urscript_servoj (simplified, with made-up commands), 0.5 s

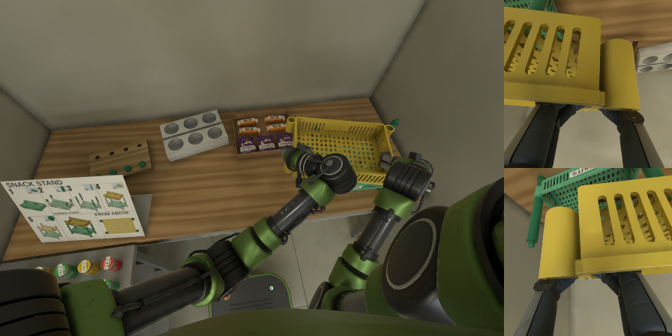R joints 40 -12 137 -21 -69 -100, 426 -500 364, 72 -18 -67, 25 97 1, 0, tips 0 -6 144, 12 7 146, -12 7 146. L joints -62 25 90 -64 -108 -49, 500 -212 365, 72 -18 -67, 24 97 0, 0, tips 0 7 144, 12 -6 145, -12 -6 146. Torso joints 785. Base. Camera 99 -12 975, 50 -7 -86, -14 -99 0
right: servoj([0.6982, -0.2089, 2.3826, -0.3630, -1.2049, -1.7440])
right: rq_move(255)
right: set_thumb([0.000, -0.006, 0.144])
right: set_index([0.012, 0.007, 0.146])
right: set_middle([-0.012, 0.007, 0.146])
left: servoj([-1.0889, 0.4376, 1.5747, -1.1131, -1.8854, -0.8601])
left: rq_move(255)
left: set_thumb([0.000, 0.007, 0.144])
left: set_index([0.012, -0.006, 0.145])
left: set_middle([-0.012, -0.006, 0.146])
set_torso([0.785])
set_base([0.000, 0.000, 0.0000])

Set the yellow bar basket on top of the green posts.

right: servoj([0.9963, -0.0234, 2.2193, -0.1368, -1.1724, -1.9695])
right: set_thumb([0.000, 0.027, 0.120])
right: set_index([0.012, -0.022, 0.127])
right: set_middle([-0.012, -0.022, 0.127])
left: servoj([-1.1967, 0.7054, 1.1354, -1.0764, -1.8579, -0.6696])
left: set_thumb([0.000, -0.027, 0.119])
left: set_index([0.012, 0.021, 0.128])
left: set_middle([-0.012, 0.025, 0.127])
set_base([0.000, 0.000, -0.0001])
